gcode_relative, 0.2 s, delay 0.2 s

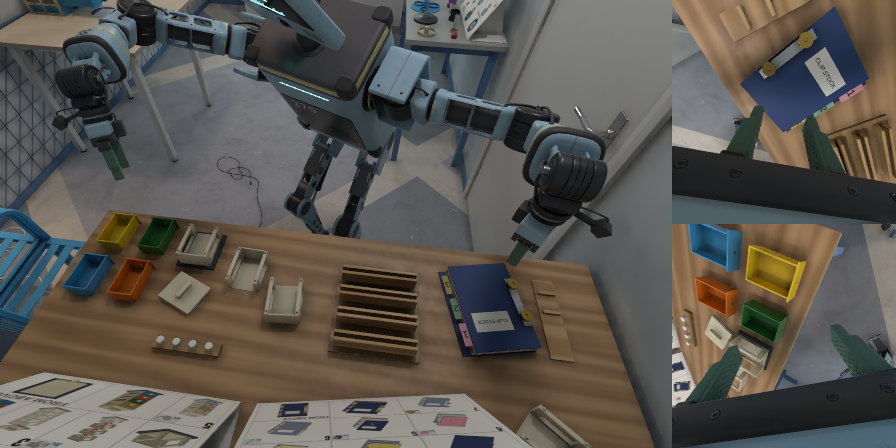R 633 -245 962, 23 34 -91, -50 -76 -41, 100. L 352 672 986, 0 2 -100, 98 -21 0, 45. Base. Camera 913 569 1583, -54 -33 -78, -54 84 2

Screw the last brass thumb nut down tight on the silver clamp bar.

G4 P0
